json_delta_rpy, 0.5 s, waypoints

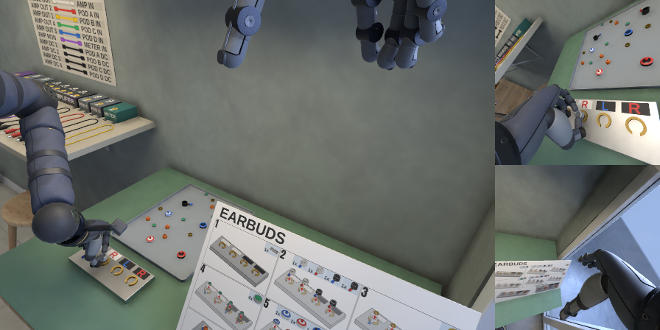R 480 -100 582, 0 0 -100, 100 0 0, 96, tips 15 -12 123, 21 106 124, 4 106 125, -13 107 122, -28 104 102. L 260 330 31, 0 0 -100, -31 -95 0, 4, tips 17 -33 106, 18 -61 108, 6 -43 69, -10 -41 61, -21 -40 55. Base. Camera 350 -301 618, 34 80 -49, 93 -37 6

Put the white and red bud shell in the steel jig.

{"right": {"position": {"x": -0.1, "y": 0.3, "z": 0.1}}, "left": {"position": {"x": 0.2, "y": -0.1, "z": -5.8}, "rotation": {"roll": -0.1, "pitch": -0.1, "yaw": 0.1}, "grip": 0.03, "thumb": {"thumb_x": 0.0, "thumb_y": -0.4, "thumb_z": -0.8}, "index": {"index_x": 0.2, "index_y": 2.1, "index_z": -0.8}, "middle": {"middle_x": 0.0, "middle_y": 0.0, "middle_z": 0.4}, "ring": {"ring_x": -0.1, "ring_y": -0.2, "ring_z": 0.0}, "little": {"little_x": 0.2, "little_y": 0.6, "little_z": 0.4}}, "base": {"forward": 0.2, "left": 0.0, "turn_left": 0.0}}
